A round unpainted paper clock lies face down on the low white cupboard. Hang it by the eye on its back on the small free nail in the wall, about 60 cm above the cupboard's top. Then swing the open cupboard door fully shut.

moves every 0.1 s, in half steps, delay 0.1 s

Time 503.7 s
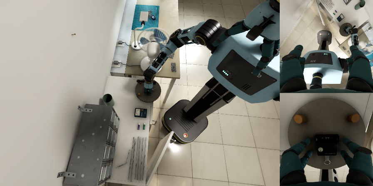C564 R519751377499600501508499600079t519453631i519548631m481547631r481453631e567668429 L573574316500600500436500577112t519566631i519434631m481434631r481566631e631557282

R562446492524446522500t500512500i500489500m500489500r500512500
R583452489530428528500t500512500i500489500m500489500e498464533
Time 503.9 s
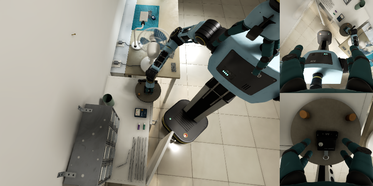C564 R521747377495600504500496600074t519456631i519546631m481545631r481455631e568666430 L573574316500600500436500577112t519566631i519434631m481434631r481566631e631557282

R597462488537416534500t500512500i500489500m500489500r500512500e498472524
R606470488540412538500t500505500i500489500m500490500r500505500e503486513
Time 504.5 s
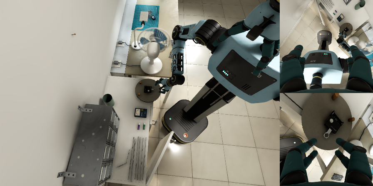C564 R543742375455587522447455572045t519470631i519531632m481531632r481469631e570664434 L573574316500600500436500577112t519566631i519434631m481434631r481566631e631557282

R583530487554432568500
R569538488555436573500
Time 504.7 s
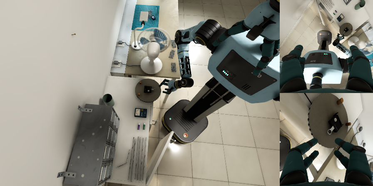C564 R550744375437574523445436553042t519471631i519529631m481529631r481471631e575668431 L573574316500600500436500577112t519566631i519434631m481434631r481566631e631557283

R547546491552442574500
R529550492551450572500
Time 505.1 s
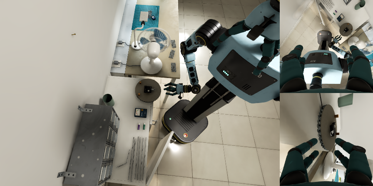C564 R556751374408536516466407516043t519471631i519529631m481530632r481471631e585678419 L573574316500600500436500577112t519566631i519434631m481434631r481566631e630557283

R504520499519482525500
hold
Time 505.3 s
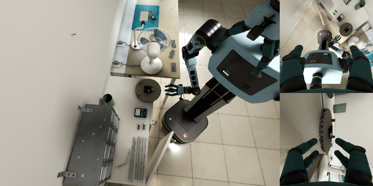C564 R557753373403524511477403506043t519470631i519529631m481530632r481471631e587681412 L573574316500600500436500577112t519566631i519434631m481434631r481566631e631557283

hold
hold
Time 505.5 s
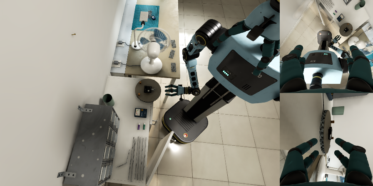C564 R557754373403520509480402502043t519470631i519529631m481530632r481471631e588682410 L573574316500600500436500577112t519566631i519434631m481434631r481566631e631557283

hold
hold
hold
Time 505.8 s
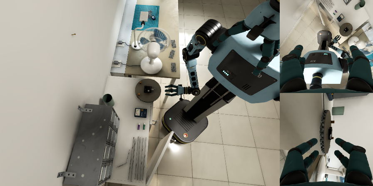C564 R557754373403521509479402502043t519470631i519529631m481530632r481471631e588682410 L573574316500600500436500577112t519566631i519434631m481434631r481566631e631557283

hold
R491506502501500506500t500502499i500497499m500497499r500503499
R481514504503500515500t500506499i500490498m500490498r500510498
R464524506503500523500t500502499i500496499m500496499r500503499
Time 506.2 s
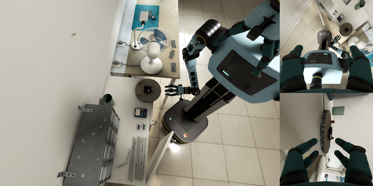C564 R556754373402520509480402502042t519471631i519529631m481529631r481471631e588682409 L573574316500600500436500577112t519566631i519434631m481434631r481566631e631557283

R449530506503500530500t500507499i500490498m500490498r500510498
R439526506502500525500t500501500i500498500m500498500r500502500
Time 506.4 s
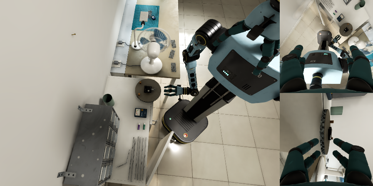C564 R554755374401514509486401502033t519474630i519524630m481524630r481477630e589684406 L573574316500600500436500577112t519566631i519434631m481434631r481566631e631557283

R435518507502500519500t500506499i500491498m500491498r500509498
R435510507502500511500t500498501i500504501m500504501r500495501
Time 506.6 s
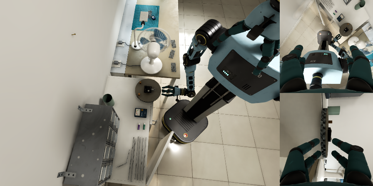C564 R549758374401506509494400501028t519477630i519521630m481521630r481480630e589686398 L573574316500600500436500577112t519566631i519434631m481434631r481566631e631557283

R438506508501500506500
R452504505501500504500r500492502
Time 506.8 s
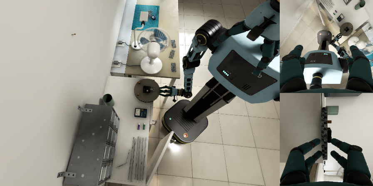C564 R544759375400502509498400500024t519478630i519518629m481519629r481481629e588686395 L573574316500600500436500577112t519566631i519434631m481434631r481566631e631557283

R464502504r500496501
R479500501r500499501
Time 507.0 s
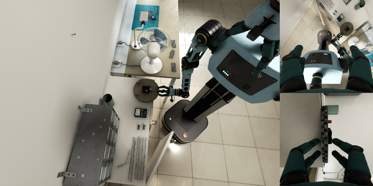C564 R538759375400500509500400500032t519475631i519524631m481524631r481475631e585687393 L573574316500600500436500577112t519566631i519434631m481434631r481566631e631557283

hold
hold
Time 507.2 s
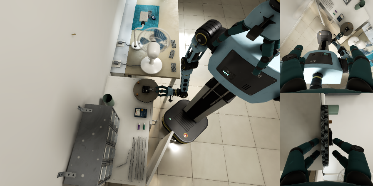C564 R537759375400500509500400500033t519475631i519524631m481524631r481474631e585687393 L573574316500600500436500577112t519566631i519434631m481434631r481566631e631557283

Rt500505500i500496500m500496500r500505500
Rr500506499
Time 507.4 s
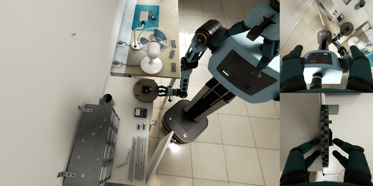C564 R536759375400500509500400500033t519475631i519524631m481524631r481475631e585687393 L573574316500600500436500577112t519566631i519434631m481434631r481566631e631557283

Rt500505500m500496500
Rt500505500i500496500m500496500r500505500
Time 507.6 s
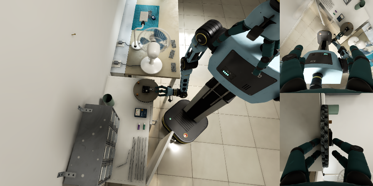C564 R536759375400500509500400500027t519478631i519522631m481522631r481478631e585687393 L573574316500600500436500577112t519566631i519434631m481434631r481566631e631557283

Rt500505500i500496500m500496500r500504500
Rt500505500m500496500r500504500
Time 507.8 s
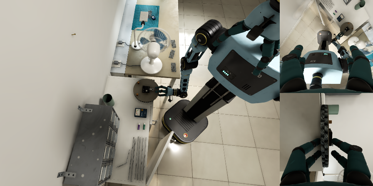C564 R536759375400500509500400500023t519481631i519520631m481520631r481480631e585687393 L573574316500600500436500577112t519566631i519434631m481434631r481566631e631557283

Rt500499500i500496500m500496500r500505500
Rt500499500i500496500m500496500
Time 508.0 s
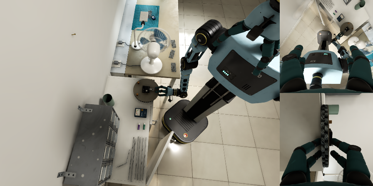C564 R536759375400500509500400500018t519483631i519518631m481518631r481482631e585687393 L573574316500600500436500577112t519566631i519434631m481434631r481566631e631557283

Rm500496500r500499500
Ri500496501m500496501r500499500
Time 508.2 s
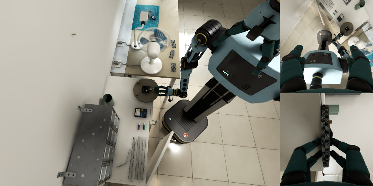C564 R536759375400500509500400500017t519482631i519516631m481516631r481484631e585687393 L573574316500600500436500577112t519566631i519434631m481434631r481566631e631557283

Ri500496501m500496501
Ri500496500m500496500
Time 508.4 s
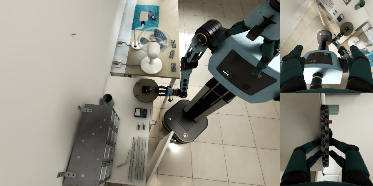C564 R536759375400500509500400500016t519482631i519514631m481513631r481482631e585687393 L573574316500600500436500577112t519566631i519434631m481434631r481566631e631557283

Ri500494500m500499500
Rt500504499i500495498m500494498r500506498
Rt500509497i500488494m500487494r500514495
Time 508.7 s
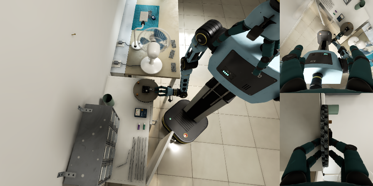C564 R536759375400500509500400500014t519482631i519512632m481512632r481482631e585687393 L573574316500600500436500577112t519566631i519434631m481434631r481566631e631557283

Rt500514494i500482490m500481490r500521491
Ri500481490m500481490 L504498501
hold
Rt500512496
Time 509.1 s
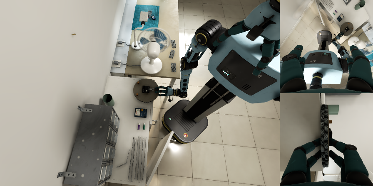C564 R536759375400500509500400500010t519484630i519511631m481511631r481484631e585687393 L573574316500600500436500577112t519566631i519434631m481434631r481566631e631557283

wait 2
R500488500
R498472501499502498500
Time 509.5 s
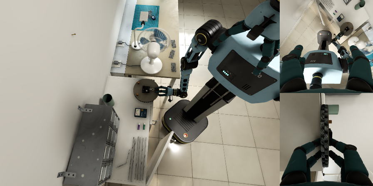C564 R536759375400500509500400500010t519484631i519511631m481511631r481484631e585687393 L573574316500600500436500577112t519566631i519434631m481434631r481566631e631557283

R493444502499502496500
R487418503498502491500e450464614
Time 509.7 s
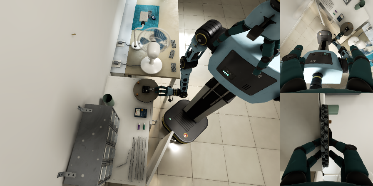C564 R536758375400500509500400500010t519484631i519511631m481510631r481484631e584686396 L573574316500600500436500577112t519566631i519434631m481434631r481566631e631557283

R477392503499500487500
R467370502499500485500
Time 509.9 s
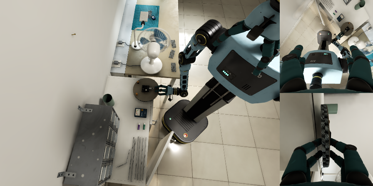C564 R535753376401503510497400501010t519484630i519511631m481511631r481484630e581684405 L573574316500600500436500577112t519566631i519434631m481434631r481566631e631557283

R448360502498498483500
R426360501498500481500
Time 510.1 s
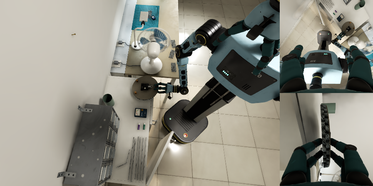C564 R533744376401508510492400501010t519484630i519511631m481511631r481484630e575679415 L573574316500600500436500577112t519566631i519434631m481434631r481566631e631557283

R401366501497500477500
R383370501498500475500e396392564
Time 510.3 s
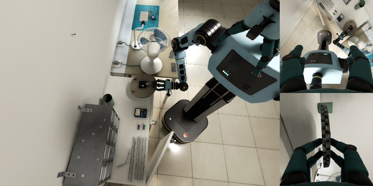C564 R528733377402515511485401501010t519484630i519511631m481511631r481485630e569672424 L573574316500600500436500577112t519566631i519434631m481434631r481566631e631557283

R372374500496498474500e391378550
R367376499496498472500
